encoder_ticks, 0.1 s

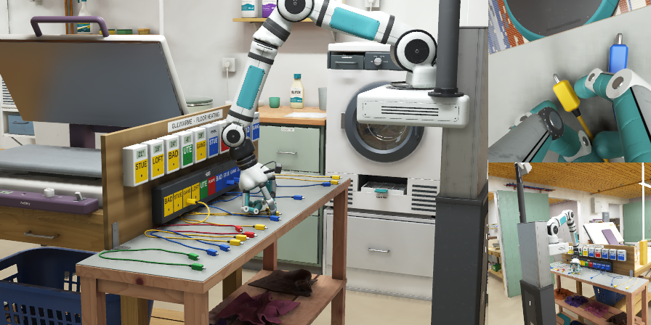R joints -19 62 98 0 44 0, 435 132 14, -40 -15 -91, 85 30 -43, 39, tips 0 28 100, 19 -6 146, 16 22 108, -16 22 108, -20 -6 147. Torso joints 831. Base. Camera -346 2206 562, 38 -91 -18, -92 -38 0
1826,2758,3165,2044,2554,2049,39,0,28,100,19,-6,146,16,22,108,-16,22,108,-20,-6,147,831,0,0,2048

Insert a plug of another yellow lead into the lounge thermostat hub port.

1823,2753,3167,2048,2558,2052,39,0,28,100,19,-6,146,16,22,108,-16,22,108,-19,-6,146,831,0,0,2048
